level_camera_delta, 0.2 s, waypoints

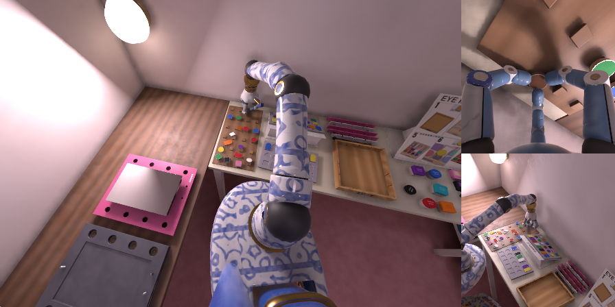R 97 712 677, 0 100 0, -100 0 -5, 22, tips 0 -20 132, 16 9 132, -16 9 132. Base. Camera 720, 0 87 49, 100 0 0

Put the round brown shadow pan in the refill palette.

R500497500500500500485t500503499i497497498m504498498 B500500500
